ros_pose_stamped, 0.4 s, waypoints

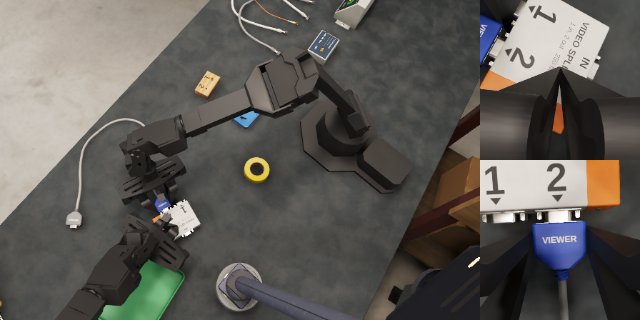R 259 -17 843, -33 11 -94, 27 96 2, 33. L 191 9 857, 3 -55 -84, -99 -12 4, 0. Camera 12 109 1763, 19 -34 -92, -74 -67 9
right_pose: {position: {x: 0.2589, y: -0.0170, z: 0.8433}, orientation: {x: -0.132, y: -0.976, z: -0.033, w: 0.171}}
right_gripper: {position: 0.0329}
left_pose: {position: {x: 0.1914, y: 0.0093, z: 0.8571}, orientation: {x: 0.720, y: -0.632, z: 0.199, w: 0.204}}
left_gripper: {position: 0.0000}

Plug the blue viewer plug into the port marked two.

right_pose: {position: {x: 0.2587, y: -0.0169, z: 0.8419}, orientation: {x: -0.138, y: -0.975, z: -0.033, w: 0.170}}
right_gripper: {position: 0.0283}
left_pose: {position: {x: 0.1914, y: 0.0093, z: 0.8571}, orientation: {x: 0.721, y: -0.632, z: 0.200, w: 0.204}}
